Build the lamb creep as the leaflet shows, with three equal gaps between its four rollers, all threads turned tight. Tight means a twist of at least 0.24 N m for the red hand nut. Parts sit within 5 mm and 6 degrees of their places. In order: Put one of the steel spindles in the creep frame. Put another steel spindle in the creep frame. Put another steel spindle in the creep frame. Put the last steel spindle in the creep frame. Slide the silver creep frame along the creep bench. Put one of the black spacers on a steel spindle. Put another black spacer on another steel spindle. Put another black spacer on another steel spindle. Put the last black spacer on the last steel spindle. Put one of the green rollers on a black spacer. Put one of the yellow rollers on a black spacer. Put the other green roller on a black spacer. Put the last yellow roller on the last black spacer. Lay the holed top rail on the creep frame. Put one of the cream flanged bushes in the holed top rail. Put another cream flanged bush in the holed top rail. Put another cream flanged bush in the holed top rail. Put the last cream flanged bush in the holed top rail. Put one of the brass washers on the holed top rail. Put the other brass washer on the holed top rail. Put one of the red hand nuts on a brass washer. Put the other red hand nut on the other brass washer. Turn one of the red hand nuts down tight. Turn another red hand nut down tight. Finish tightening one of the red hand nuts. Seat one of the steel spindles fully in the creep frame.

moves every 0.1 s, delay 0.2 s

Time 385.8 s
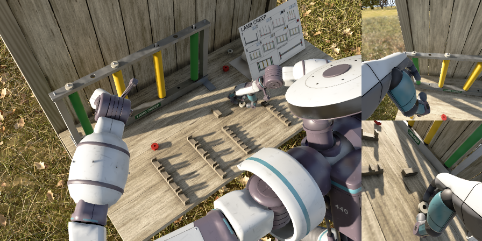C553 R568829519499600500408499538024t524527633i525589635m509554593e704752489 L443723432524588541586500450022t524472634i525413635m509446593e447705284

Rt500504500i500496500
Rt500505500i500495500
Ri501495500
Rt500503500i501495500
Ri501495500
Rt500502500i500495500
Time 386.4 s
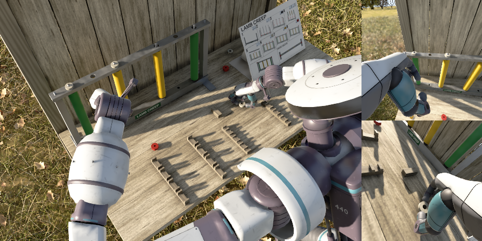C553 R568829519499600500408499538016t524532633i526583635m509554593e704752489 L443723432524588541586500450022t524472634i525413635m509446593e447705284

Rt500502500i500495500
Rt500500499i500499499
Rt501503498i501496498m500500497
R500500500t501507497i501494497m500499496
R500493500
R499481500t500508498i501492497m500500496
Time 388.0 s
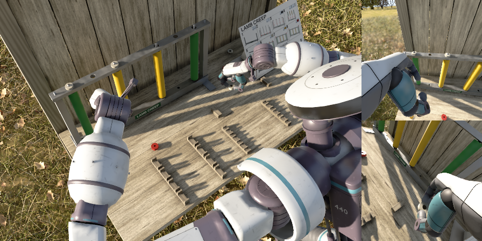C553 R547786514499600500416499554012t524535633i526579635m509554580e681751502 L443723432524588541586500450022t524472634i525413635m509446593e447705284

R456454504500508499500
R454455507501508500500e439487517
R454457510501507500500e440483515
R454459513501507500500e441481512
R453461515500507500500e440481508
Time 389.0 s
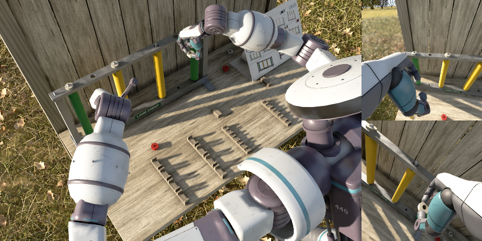C553 R497740524500600499434501575012t524535633i526579635m509556579e619734513 L443723432524588541586500450022t524472634i525413635m509446593e447705284

R456467519501506501500
R463476516501505501500
R475489512502504501500
R487503507
R496510504
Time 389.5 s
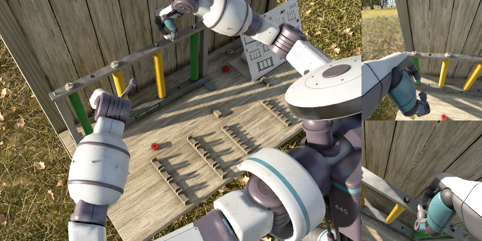C553 R476725532500600499442501581012t524535633i526579635m509556579e597721509 L443723432524588541586500450022t524472634i525413635m509446593e447705284

R500507502
hold
hold
hold
R499501500
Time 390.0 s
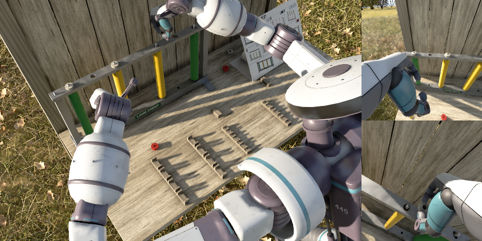C553 R475728533499600500442499582012t524535633i526579635m509556579e596722509 L443723432524588541586500450022t524472634i525413635m509446593e447705284

R498501499
R496502497
R495502496
R495502497
R496501497
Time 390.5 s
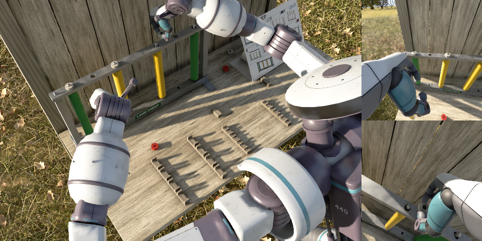C553 R474728532499600500442499582012t524535633i526579635m509556579e595722509 L443723432524588541586500450022t524472634i525413635m509446593e447705284

R496501497
R496501497
R495501497
R495501497
R495502497
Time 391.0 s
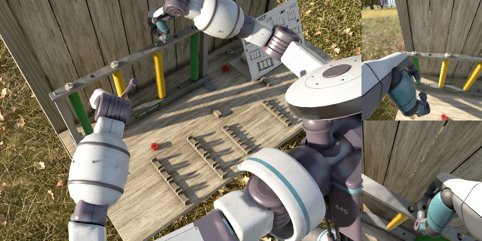C553 R472729530499600500442499581012t524535633i526579635m509556579e593723508 L443723432524588541586500450022t524472634i525413635m509446593e447705284

R496502497
R496502497e497498499
R496501497e496497499
R495501497e497497499
R495502497
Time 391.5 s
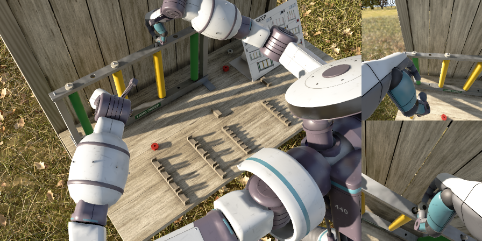C553 R470729529499600500442499582012t524535633i526579635m509556579e592722507 L443723432524588541586500450022t524472634i525413635m509446593e447705284

R496501498
R498502499
R500502500
R501503500
R501504500
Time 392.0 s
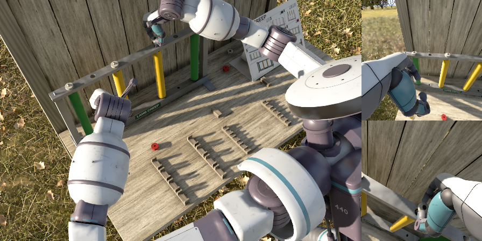C553 R468731528499600500442499581012t524535633i526579635m509556579e591722506 L443723432524588541586500450022t524472634i525413635m509446593e447705284

R500505500
R500505500
R500505500
R500505500
R500505500
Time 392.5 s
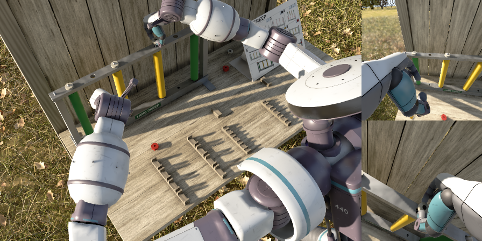C553 R468733528499600500442499581012t524535633i526579635m509556579e591724506 L443723432524588541586500450022t524472634i525413635m509446593e447705284

R500505500
R500505500
R500505500
R500506500
R500506500
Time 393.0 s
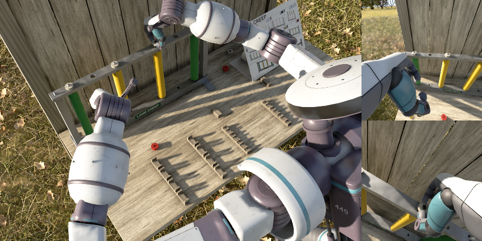C553 R468736528499600500442499581012t524535633i526579635m509556579e592725506 L443723432524588541586500450022t524472634i525413635m509446593e447705284

R500506500
R500504500
hold
hold
Rt500504499i501495498
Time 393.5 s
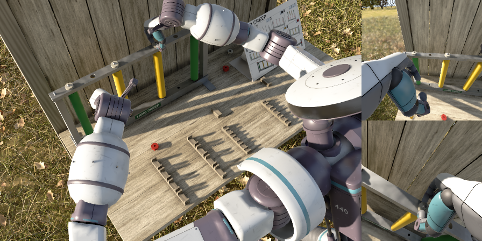C553 R468738528499600500442499581012t524535633i526579635m509556579e592727506 L443723432524588541586500450022t524472634i525413635m509446593e447705284

Rt500499500i500499500
Ri500501500
hold
Rt500499500i500502500
hold
Rt500495500i499506500m500500501
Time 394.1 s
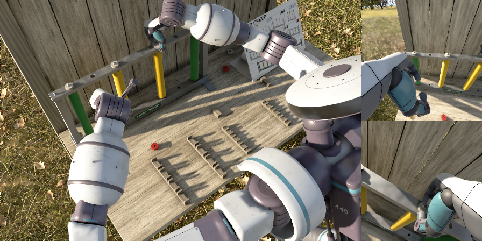C553 R468738528499600500442499581015t524533634i526581635m509556579e592727506 L443723432524588541586500450022t524472634i525413635m509446593e447705284

Rt500491501i498510500m500499506
Rt500494500i498510500m500498509
Rt500499500i499504500m500498509
Rt500502499i500499500m500500507
Rt500502499m500501505
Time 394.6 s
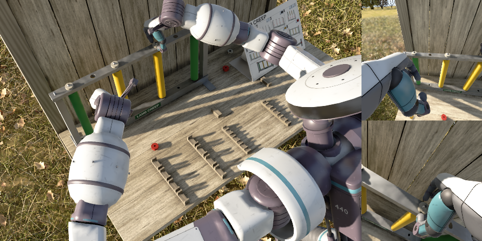C553 R468738528499600500442499581027t524525634i525591635m509554586e592727506 L443723432524588541586500450022t524472634i525413635m509446593e447705284

hold
R500499500m500500502
R500496500
R500492500
R500486500
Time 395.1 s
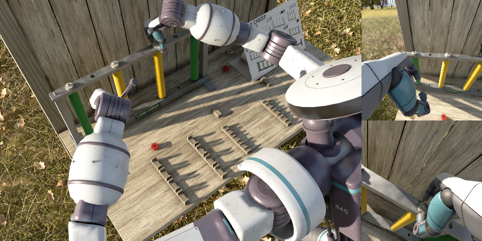C553 R468737528499600500442499581023t524528633i525589635m509554593e592726506 L443723432524588541586500450022t524472634i525413635m509446593e447705284

R500482500
R502477501500501500500
R506475504500502501500
R519478514499505504500e515492508
R538487528499510507500e536503514
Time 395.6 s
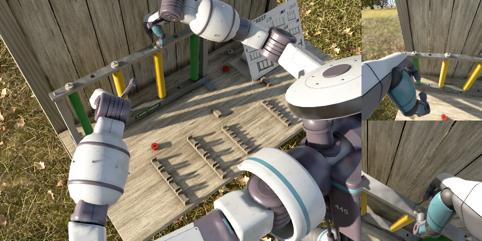C553 R469729528499600500443499582023t524528633i525589635m509554593e591721507 L443723432524588541586500450022t524472634i525413635m509446593e447705284

R552493539499514510500e549512516
R556497542498516511500e552516514
R555499541498516510500e551516511
R554499539498516510500e549515508
R553498539499516510500e548514505
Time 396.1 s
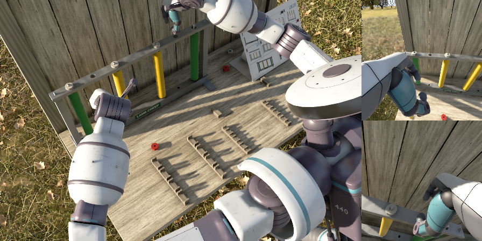C553 R492723547482598500464494593023t524528633i525589635m509554593e614727514 L443723432524588541586500449022t524472634i525413635m509446593e447705284

R554498540499515510500e547512503
R554500540498515510500e545512501
R554499540498516510500e544511500
R554500539499516510500e541510498
R553501539499516509500e540509497
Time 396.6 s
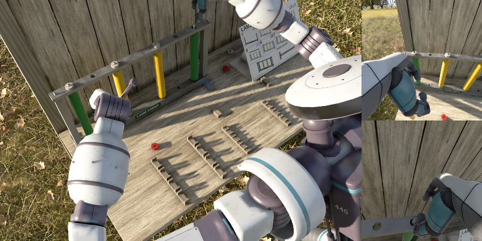C553 R516722566466594503490493599023t524528633i525589635m509554593e638733515 L443723432524588541586500450022t524472634i525413635m509446593e447705284

R551505540499517509500e535508496
R549514541498518507500e529510495
R543523541497519506500e521511494
R536533540497520503500e511511495
R526544537497521500500e500511497
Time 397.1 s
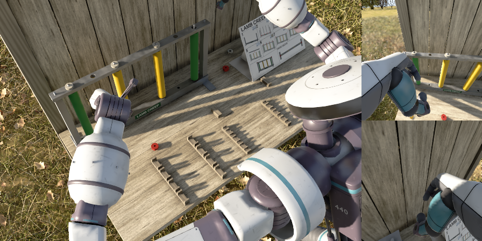C553 R544727590453587514525498597023t524528633i525589635m509554593e655738513 L443723432524588541586500450022t524472634i525413635m509446593e447705284

R516552533496520497500
R507558528495519495500
R499561524495518493500
R494557519495515492500e465507500
R492548514496512493500
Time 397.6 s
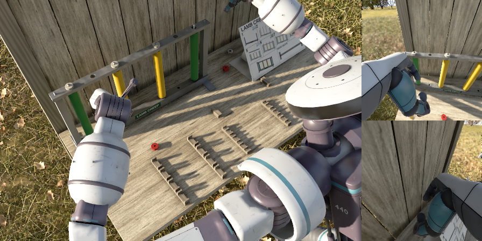C553 R553750606461590521554504584023t524528633i525589635m509554593e648745512 L443723432524588541586500450022t524472634i525413635m509446593e447705284

R494534510497509494500
R496524506498506496500
R497513504
R499506501500501499500
R499502500
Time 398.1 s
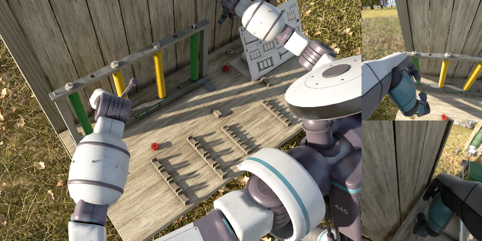C553 R551770612474594520567503574023t524528633i525589635m509554593e636747511 L443723432524588541586500450022t524472634i525413635m509446593e447705284

hold
hold
hold
R499509502500503499500
R499520504499506498500
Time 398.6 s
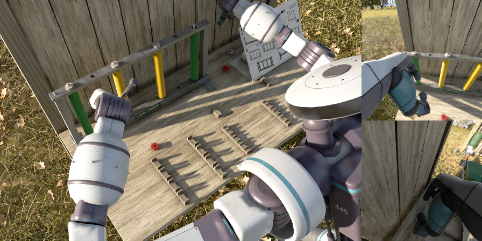C553 R551771612474594520568503573023t524528633i525589635m509554593e636747511 L443723432524588541586500450022t524472634i525413635m509446593e447705284

R498535506498509497500
R499543507498511496500e476505496
R502548504499513497500e477508494
R506546502501514498500e481512493
R510547499502514500500e487516491
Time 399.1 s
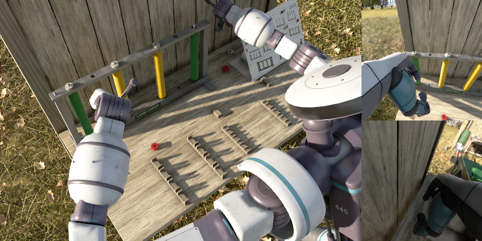C553 R551791615483596522580501559023t524528633i525589635m509554593e625749510 L443723432524588541586500450022t524472634i525413635m509446593e447705284

R512547497503514500500e490518491
R514545495505515501500e496520490
R515544493505514501500e499521490
R515537494505512502500
R512529494504510502500
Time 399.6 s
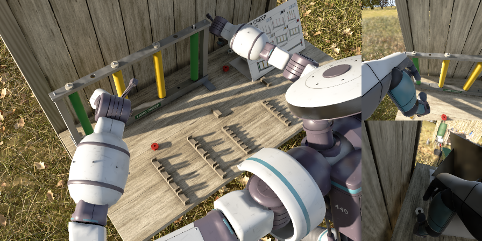C553 R558812613487594531592500539023t524528633i525589635m509554593e622759505 L443723432524588541586500450022t524472634i525413635m509446593e447705284

R509521495503507501500
R505513497502504501500
R503507499501502500500
R501502499
hold
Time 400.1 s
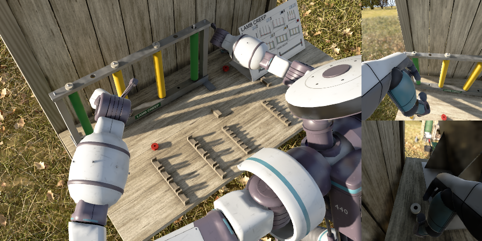C553 R562822612489592537596500529023t524528633i525589635m509554593e622764502 L443723432524588541586500450022t524472634i525413635m509446593e447705284

hold
R500504506
R499509512
R499513514
R499515512
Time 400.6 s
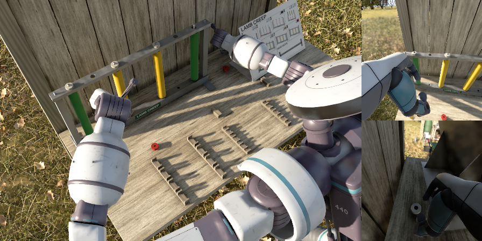C553 R562824614489592537596500529023t524528633i525589635m509554593e619763502 L443723432524588541586500450022t524472634i525413635m509446593e447705284

R500513507
R500509504
R500505501
hold
hold
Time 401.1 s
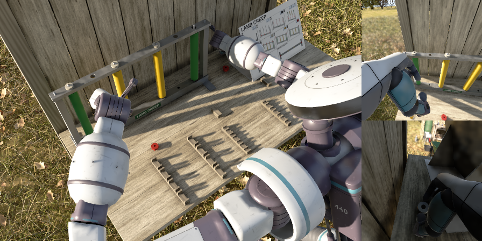C553 R561829618489592537596500529023t524528633i525589635m509554593e612762501 L443723432524588541586500450022t524472634i525413635m509446593e447705284

hold
Rt500503500i500496500
Rt500505500i501495500
Ri501495500
Ri501495500
Rt500502500i500495500
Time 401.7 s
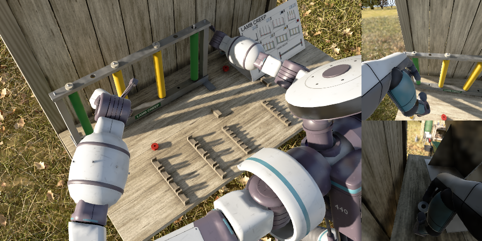C553 R561829618489592537596500529017t524531633i526584635m509554593e613762501 L443723432524588541586500450022t524472634i525413635m509446593e447705284

Rt500500501i500499500
Rt500500499i500498498m500500499
Rt501504498i501495497m500500496
Rt501507497i501493497
Rm500500496
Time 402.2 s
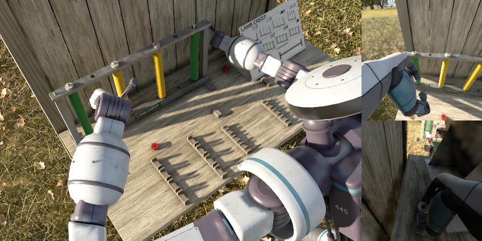C553 R562829618489592537596500529014t524533633i526581634m509554590e613762501 L443723432524588541586500450022t524472634i525413635m509446593e447705284

R499493500t500507498i501492498m500500496
R496480500m500500496
R491464500498496499500t500507498m500500496
R485449500495490498500m500500496e511482511
R481440500493484497500e512477514
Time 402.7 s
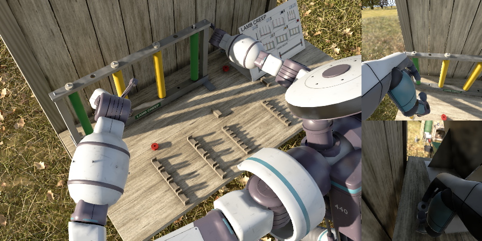C553 R559819617488593535595500532013t524534633i526580635m509554584e614760503 L443723432524588541586500450022t524472634i525413635m509446593e447705284

R480436500493481497500m500500496e512475513
R482437497493479498500e515478512
R486436495496479499500e523480512
R491436492498480500500m500502498
R494436490499481501500
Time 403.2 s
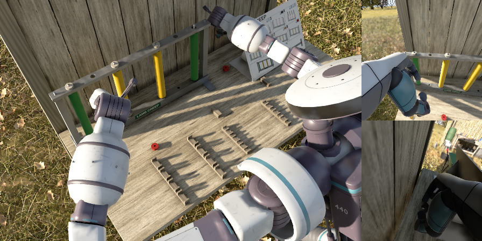C553 R550790616484596522580500560013t524534633i526580635m509554580e622749509 L443723432524588541586500450022t524472634i525413635m509446593e447705284

R497435488500481503500
R498436487501481504500e531484507
R498437485501481504500e530482507
R496437483501480503500e525481506
R493440480501478503500e522484504
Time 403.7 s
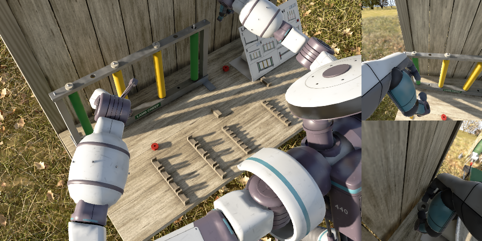C553 R548757609474595516556501583014t524534633i526580635m509556578e637741513 L443723432524588541586500450022t524472634i525413635m509446593e447705284

R488443476501475504500e518486503
R484451472501474504500e516489502
R479460469501473503500e510491502
R476470467500473503500e505495501
R472479464499473502500e500498500
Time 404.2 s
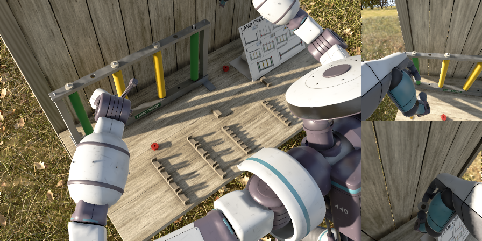C553 R541730595466594506515500599014t524534633i526580635m509556578e646734515 L443723432524588541586500450022t524472634i525413635m509446593e447705284

R469485463499473502500e496500500
R467491461499473502500e493502500
R466494461499473502500
R466495461499473502500
R469500465499476502500
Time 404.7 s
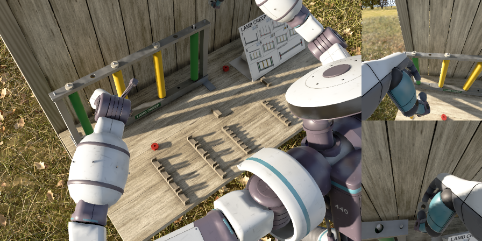C553 R524722572466593487464499593014t524534633i526580635m509556578e643734515 L443723432524588541586500450022t524472634i525413635m509446593e447705284

R475509471499481501500
R483516482499488501500
R491518491499494501500
R498514498
hold
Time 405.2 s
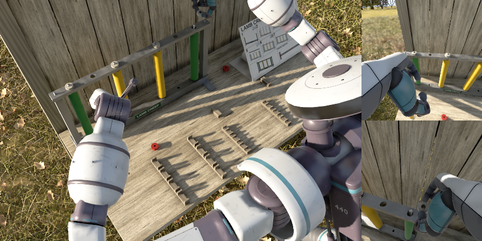C553 R515727561469593479442499582014t524534633i526580635m509556578e638738514 L443723432524588541586500450022t524472634i525413635m509446593e447705284

R500502500
hold
hold
hold
hold
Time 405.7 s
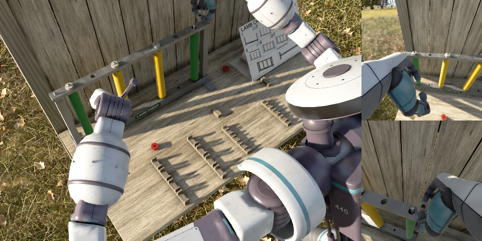C553 R515728561469593479442499582014t524534633i526580635m509556578e639739514 L443723432524588541586500450022t524472634i525413635m509446593e447705284

R499500499
R496501498
R495502497
R495502497
R496501498
R496501498
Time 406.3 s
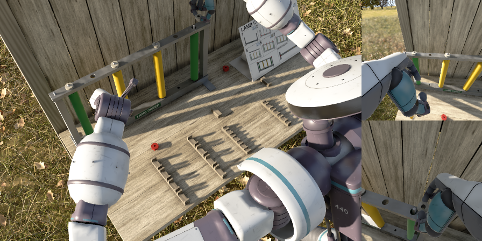C553 R514729560469593478442500582014t524534633i526580635m509556578e638739514 L443723432524588541586500450022t524472634i525413635m509446593e447705284

R496501498
R495502497
R495502497
R495501497t500508496i501493498
R495501497
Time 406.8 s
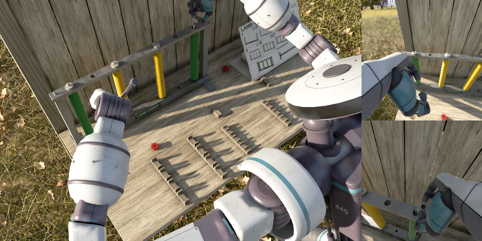C553 R511729559469593479442500582014t524534633i526580635m509556578e636740514 L443723432524588541586500450022t524472634i525413635m509446593e447705284

R495501497
R496502497
R496501498
R498502499
R499502499e502498501
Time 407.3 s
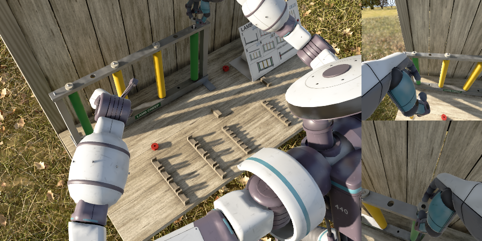C553 R509730557469593478442500582014t524535633i526581636m509556578e634740513 L443723432524588541586500450022t524472634i525413635m509446593e447705284

R500503500
R500503500
R500505500
R500505500
R500505500
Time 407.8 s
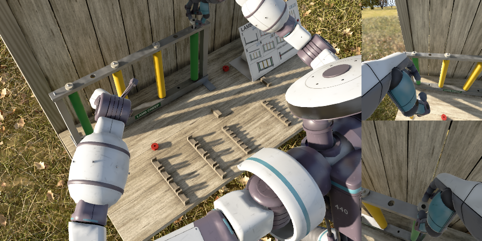C553 R509732557469593479442500582013t524535633i526581636m509556578e635740513 L443723432524588541586500450022t524472634i525413635m509446593e447705284

R500505499
R500505499
R500505499
R500505499
R500506500
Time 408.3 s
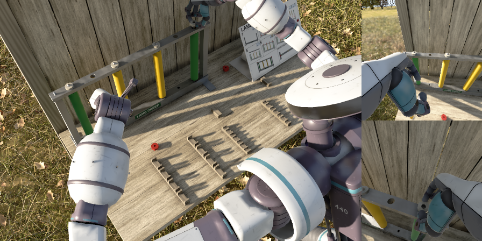C553 R509734557469593479442499582013t524535633i526581636m509556578e636742513 L443723432524588541586500450022t524472634i525413635m509446593e447705284

R500506500
R500506500
R500500500
hold
hold
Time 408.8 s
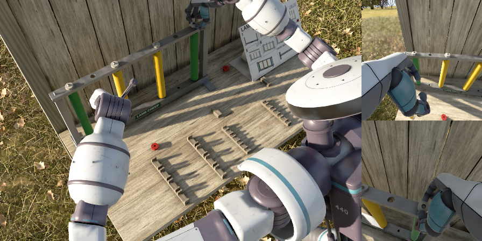C553 R509735557469593479442499582013t524535633i526581635m509556578e636743513 L443723432524588541586500450022t524472634i525413635m509446593e447705284

hold
hold
hold
R499500500500497500500i501490496
R498501500500490500500t500504498i501493497
R498501500500483500500t500502499i501495499
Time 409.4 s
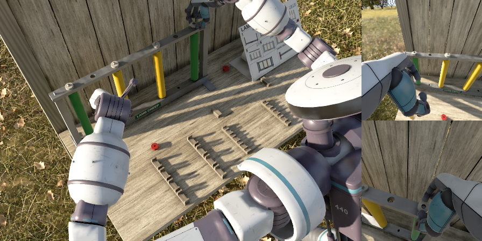C553 R509736557469593478441499581013t524535633i526581635m509556578e636743513 L443723432524588541586500450022t524472634i525413635m509446593e447705284

R499502500500480500500
R499501500500480500500t500503498i501494498
R500501500499480500500t500505498i501492497
R500501500499480500500
R500501501500480500500
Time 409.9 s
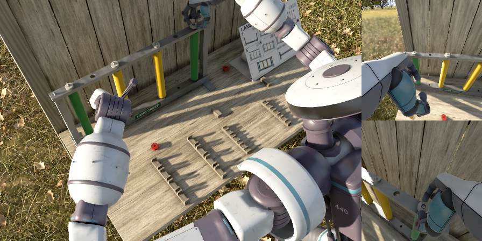C553 R508736556477593470420500560014t525534633i526581636m509556578e632741513 L443723432524588541586500450022t524472634i525413635m509446593e447705284

R500502502500480500500
R499501502500480500500t499503499i501496499
R497501502500480500500t499504498i501495498
R496502501500480500500t499505498i501493497
R496502500500483500500t499506498i501492497
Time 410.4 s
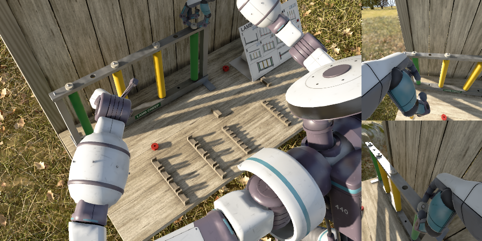C553 R509737557489593464404500528013t524535633i526580636m509556578e622736513 L443723432524588541586500450022t524472634i525413635m509446593e447705284

R497502499500490500500t500507497i502491496
R499501498t500508497i502490496
hold
hold
hold
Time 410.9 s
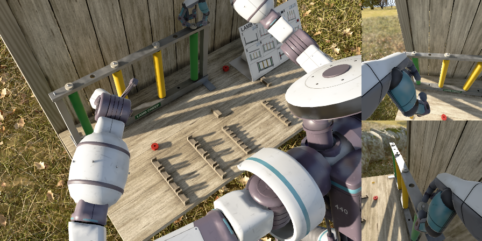C553 R509737556497593462400500508013t525535633i526580636m509556578e616733513 L443723432524588541586500450022t524472634i525413635m509446593e447705284

hold
R499503499
R499505499
hold
R499500500
hold
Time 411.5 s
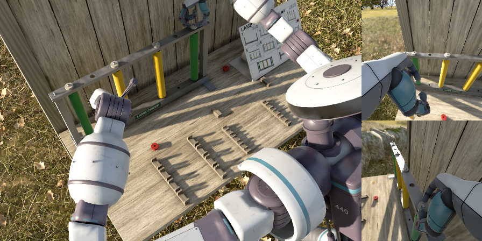C553 R509737556497593463400500508012t525535632i526580636m509556578e616733513 L443723432524588541586500450022t524472634i525413635m509446593e447705284

hold
R499500499
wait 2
R499500499500502500500
R499501499500509500500
R499501498500516500500
